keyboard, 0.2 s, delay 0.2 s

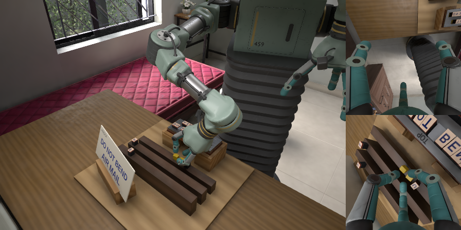R 28 566 580, -45 86 26, 74 52 -43, 24, tips 0 -17 147, 17 10 147, -20 11 147. L 368 315 526, 0 100 0, -95 0 30, 142, tips 0 82 147, 71 -41 147, -71 -41 147. Base. Camera 659, 0 58 82, 100 0 0

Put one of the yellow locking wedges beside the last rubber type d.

R> f4 x2
